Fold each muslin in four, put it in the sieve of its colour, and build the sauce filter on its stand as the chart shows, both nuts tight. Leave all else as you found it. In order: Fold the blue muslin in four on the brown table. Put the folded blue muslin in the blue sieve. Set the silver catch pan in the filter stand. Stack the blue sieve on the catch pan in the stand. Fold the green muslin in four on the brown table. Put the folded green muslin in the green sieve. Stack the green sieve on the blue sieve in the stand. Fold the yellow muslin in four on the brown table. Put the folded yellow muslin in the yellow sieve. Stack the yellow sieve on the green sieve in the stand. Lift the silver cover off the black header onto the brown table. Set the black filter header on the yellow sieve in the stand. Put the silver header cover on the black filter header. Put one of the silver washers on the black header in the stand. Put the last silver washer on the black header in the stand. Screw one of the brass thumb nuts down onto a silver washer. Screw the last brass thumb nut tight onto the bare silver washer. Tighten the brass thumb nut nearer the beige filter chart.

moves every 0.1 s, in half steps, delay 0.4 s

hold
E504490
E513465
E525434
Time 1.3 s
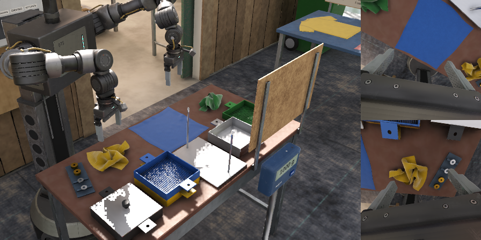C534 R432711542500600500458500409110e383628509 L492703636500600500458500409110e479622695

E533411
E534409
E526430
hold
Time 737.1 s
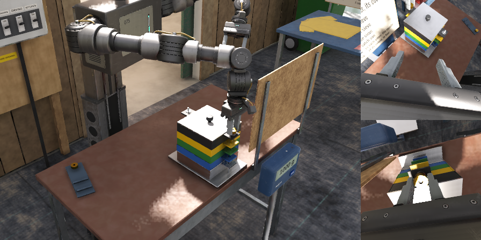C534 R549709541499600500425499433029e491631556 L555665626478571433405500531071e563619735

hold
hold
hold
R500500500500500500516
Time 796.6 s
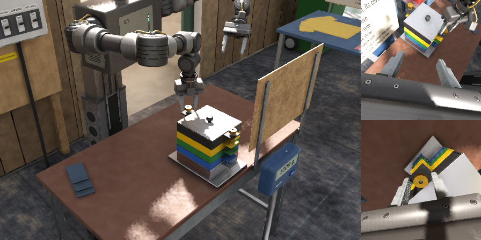C534 R508709581500600501595500530045e476622532 L555665626478571433405500532071e563619735

R501500497499378498500
R502500499499424498500
R500500500500468500500
hold
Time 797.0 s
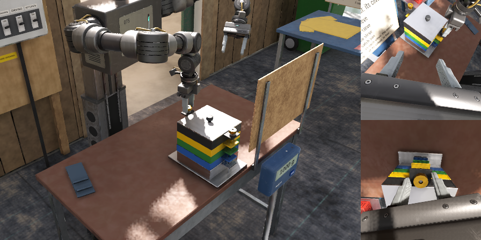C534 R507709581499600502535499594045e476620532 L555665626478571433405500532071e563619735

R498498501500500500500
hold
R500500500
hold
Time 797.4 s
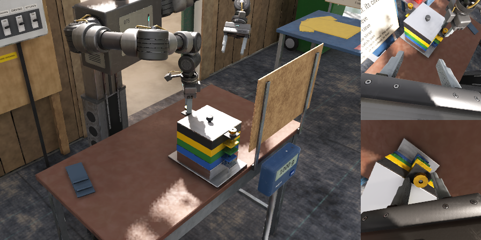C534 R508709581499600501491499600045e476618533 L555665626478571433405500532071e563619735

hold
R500500500500500500495
hold
hold
R500498500500500500495
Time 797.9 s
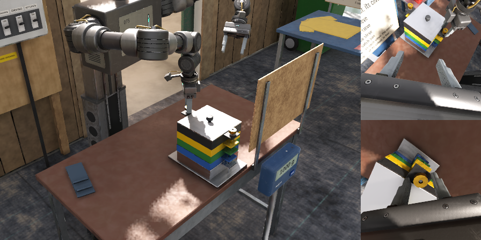C534 R508709581499600501491499600045e477618533 L555665626478571433405500532071e563619735

hold
R500500500500500500495
hold
R497500499500500500495
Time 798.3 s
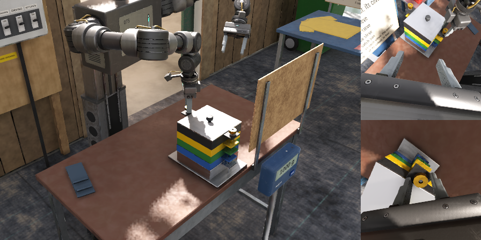C534 R508709581499600501491499600035e477618533 L555665626478571433405500532071e563619735

hold
R498500501500500500495
hold
hold
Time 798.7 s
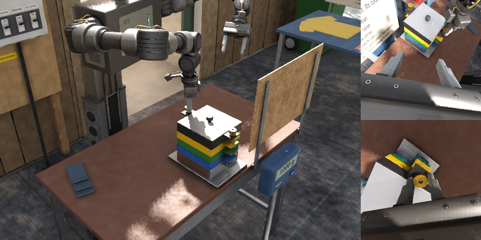C534 R508709581499600501491499600029e477618533 L555665626478571433405500532071e563619735

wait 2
R498500501500508500500
R498500501500536500500
R499500498501566502500
R499500498501584502500
R499500498500588500500
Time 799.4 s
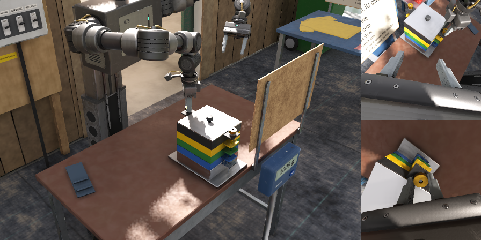C534 R508709581499600501491499600029e477618533 L555665626478571433405500532071e563619735

R499500498500590500500
R500498500501588502500
R500498500501588502500
R500498500500588500500
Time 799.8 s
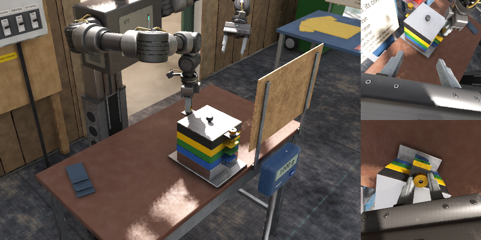C534 R508709581499600501527499596029e476620533 L555665626478571433405500532071e563619735

R500498500500588500500
R500498500500586500500
R498498501500586500500
R498498501501588502500
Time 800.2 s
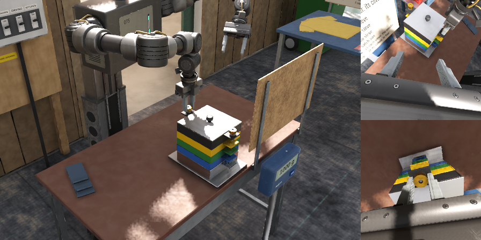C534 R508709581500600502577499564029e476623532 L555665626478571433405500532071e563619735

R498498501501588502500
R498498501501588502500
R498498501501588502500
R498498501501588502500
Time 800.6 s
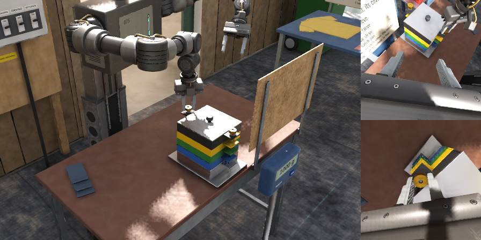C534 R508709581501600501599499510029e476626531 L555665626478571433405500532071e563619735

R498500501501588502500
R500500500501588502500
R500500500501588502500
R500500500501588502500
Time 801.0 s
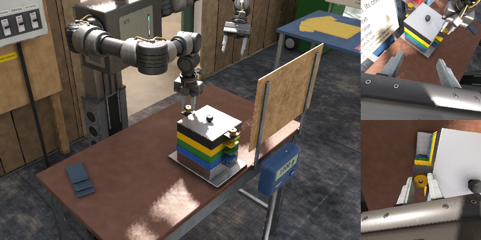C534 R507709581501600501588500452029e476628531 L555665626478571433405500532071e563619735

R500500500501580502500
R500500500501552502500
hold
R500498500500504500500
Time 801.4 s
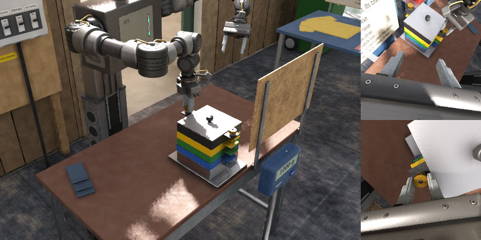C534 R507709581501600501546500411029e476630531 L555665626478571433405500532071e563619735

hold
hold
R500500500500500500516
hold
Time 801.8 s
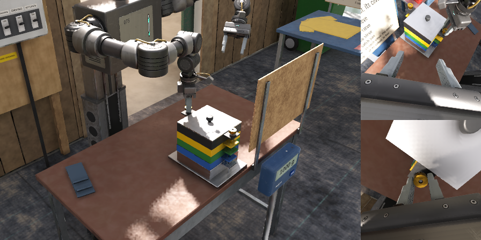C534 R507709581501600500509500400029e476630531 L555665626478571433405500532071e563619735

hold
hold
hold
hold
R498500501500488500500
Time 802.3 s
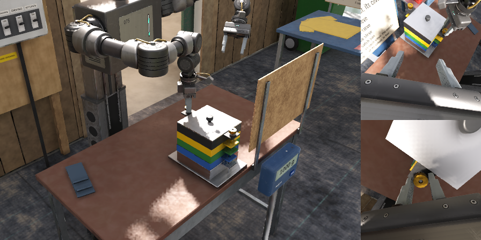C534 R507709581501600500509500400040e476630531 L555665626478571433405500532071e563619735

R498500501500446500500
R500500500500400500500
R500498500499374498500
R500500500499370498500
R499500498500368500500
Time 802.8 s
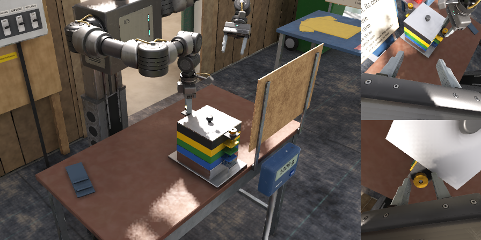C534 R507709581501600500511500401045e476630531 L555665626478571433405500532071e563619735

R500500500500370500500
R500498500502368499500
R500500500501366497500
R500500500499368498500
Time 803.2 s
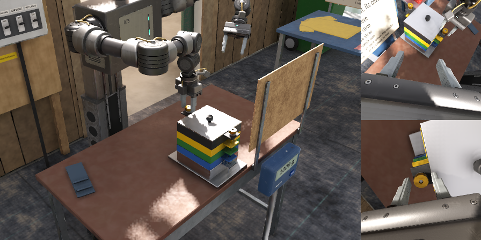C534 R507709581501600500577500436045e476628531 L555665626478571433405500532071e563619735

R500500500499368498500
R500498500500368500500
R499500498500368500500
R499500498500366500500
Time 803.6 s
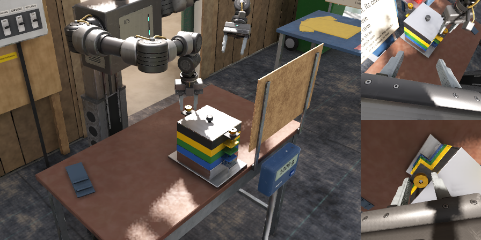C534 R508709581500600502598499519045e476626531 L555665626478571433405500532071e563619735

R497500499502378499500
R498500501502424499500
R500500500500468500500
R500498500499494498500
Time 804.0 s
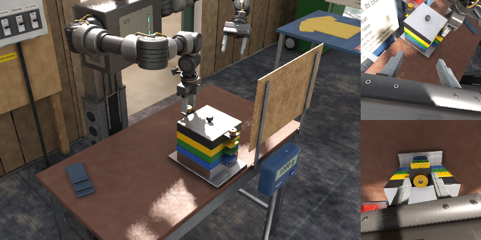C534 R508709581499600501547499588045e476624532 L555665626478571433405500532071e563619735

R500498500
hold
hold
R500500500500500500495
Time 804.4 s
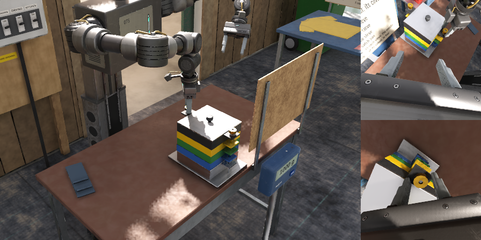C534 R507709581499600501491499600045e476622532 L555665626478571433405500532071e563619735

hold
hold
R500500500500500500495
hold
R499500498500500500495
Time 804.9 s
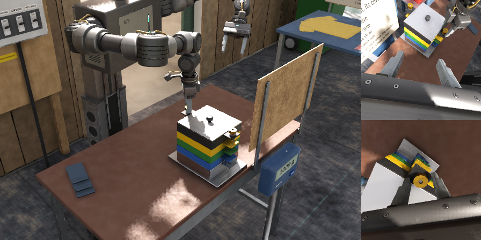C534 R507709581500600501491499600045e476622532 L555665626478571433405500532071e563619735

hold
R500500500500500500495
hold
R500500500500500500495
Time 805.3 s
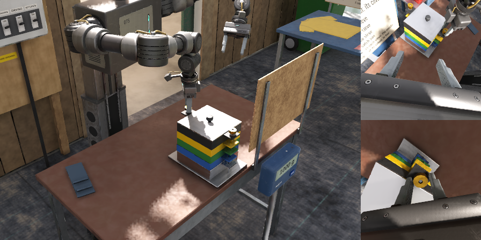C534 R507709581500600501491499600035e476622532 L555665626478571433405500532071e563619735

hold
hold
hold
hold
hold
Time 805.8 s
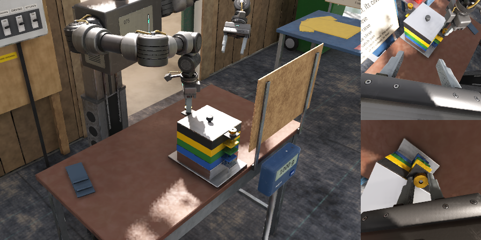C534 R507709581500600501491499600029e476622532 L555665626478571433405500532071e563619735

R500500500500508500500
R500500500500536500500
R500500500501566502500
R500500500501582502500
R500500500500584500500
R500500500500584500500
R500500500500578500500
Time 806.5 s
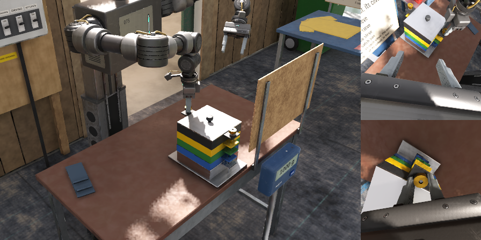C534 R507709581500600501506499600029e476623532 L555665626478571433405500532071e563619735

R500500500500550500500
R500500500500522500500
hold
hold
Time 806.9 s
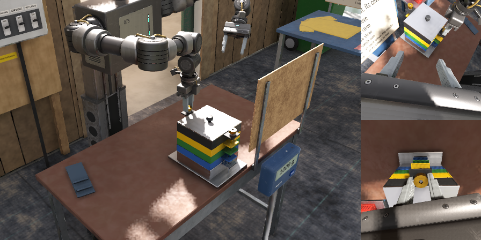C534 R507709581500600501559499581029e476625531 L555665626478571433405500532071e563619735

R500500500500498500516e499510496
hold
hold
hold
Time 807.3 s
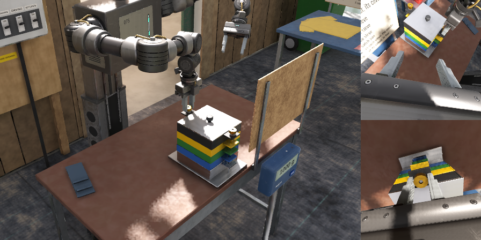C534 R507709581500600501571499571029e476626531 L555665626478571433405500532071e563619735

hold
R500500500500500500495
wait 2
R498498501500500500495
hold
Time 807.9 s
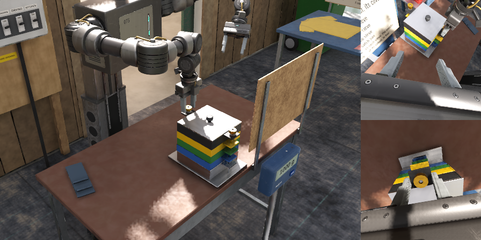C534 R507709581500600501570499571045e476628531 L555665626478571433405500532071e563619735

R500500500500500500495
R500500500
R500500500500500500495
hold
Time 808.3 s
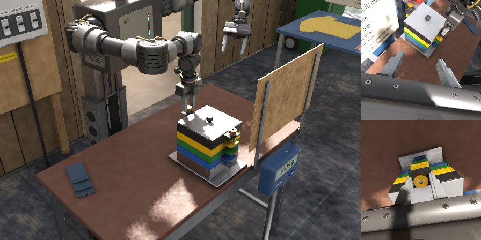C534 R507709581500600501570499571035e476628531 L555665626478571433405500532071e563619735

hold
hold
R500500500500500500495
hold
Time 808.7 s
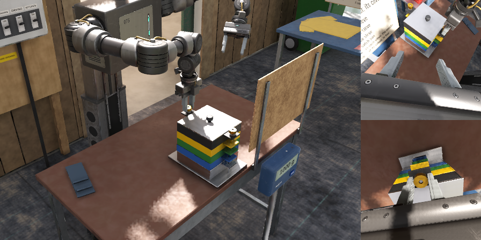C534 R507709581500600501570499571029e476628531 L555665626478571433405500532071e563619735

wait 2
R500500500500504500500
R500500500500514500500
R500500500500526500500
R500500500500532500500
R500500500500534500500
R500500500500534500500
R500500500501536502500
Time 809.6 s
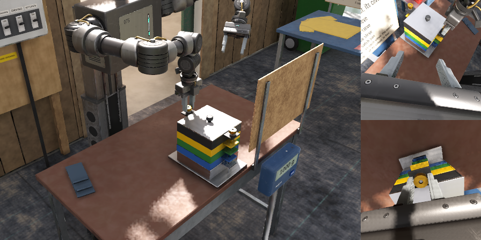C534 R507709581500600501574499567029e476628531 L555665626478571433405500532071e563619735

R500500500501534502500
R500500500500534500500
R500500500500534500500
R500500500500534500500
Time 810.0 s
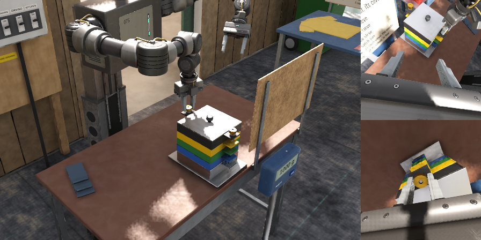C534 R507709581500600501588499548029e476629531 L555665626478571433405500532071e563619735

R500500500500534500500
R500500500501534502500
R500500500501534502500
R500500500500534500500
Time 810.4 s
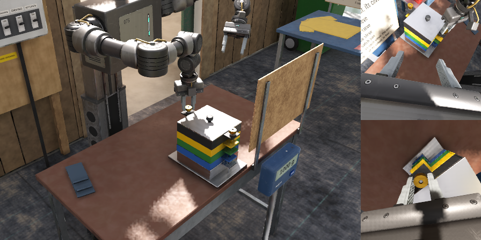C534 R507709581500600502597499526029e476630531 L555665626478571433405500532071e563619735

R500500500498534501500
R500500500499532503500
R500500500501532502500
R500500500500530500500
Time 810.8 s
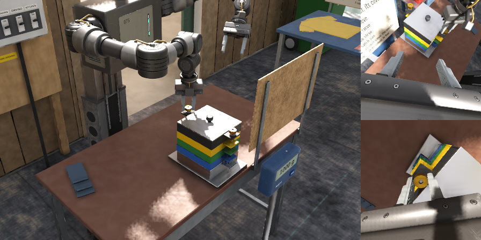C534 R507709581500600502600500503029e476631530 L555665626478571433405500532071e563619735

R500500500500520500500
hold
hold
hold
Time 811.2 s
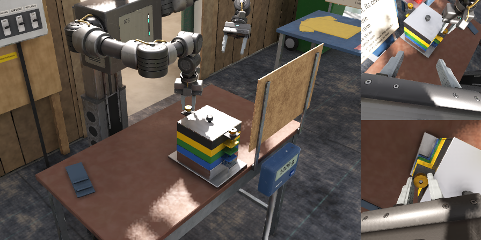C534 R508709581500600502598500480029e476630531 L555665626478571433405500532071e563619735

R500500500500520500500
R500500500501548502500
R500500500501570502500
R500500500499578503500
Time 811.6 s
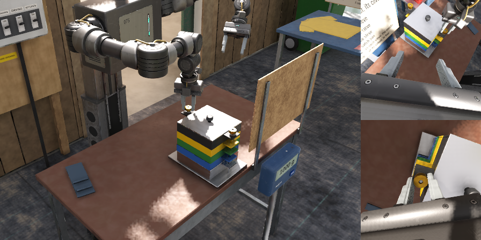C534 R508709581500600502597500474029e476630531 L555665626478571433405500532071e563619735

R500500500499580503500
R500500500501580502500
R500500500501580502500
R500500500501580502500
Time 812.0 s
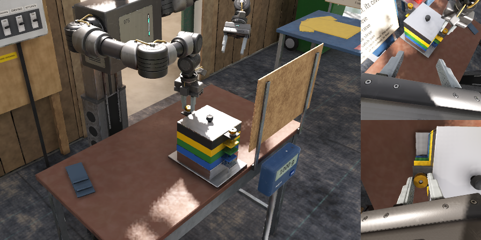C534 R508709581501600502583500444029e476631530 L555665626478571433405500532071e563619735

R500500500501580502500
R500500500501560502500
R498500501501530502500
hold
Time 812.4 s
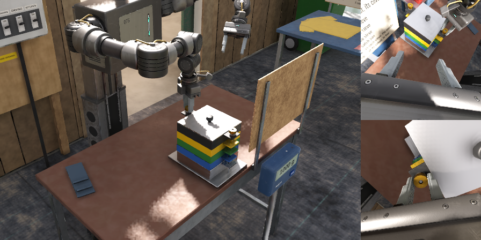C534 R508709581500600501542501409029e476630531 L555665626478571433405500532071e563619735

hold
hold
R500500500500500500516
hold
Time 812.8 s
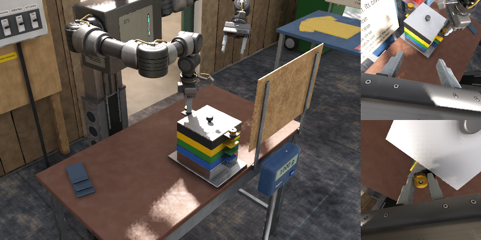C534 R508709581500600501509501400029e476630531 L555665626478571433405500532071e563619735

hold
hold
hold
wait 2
R498500501500488500500
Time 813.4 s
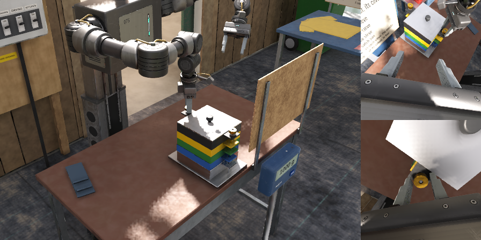C534 R508709581500600501509501400045e476630531 L555665626478571433405500532071e563619735

R498500501500446500500
R499498498501400497500
R499498498501374497500
R500500500501370497500
R500500500499366498500
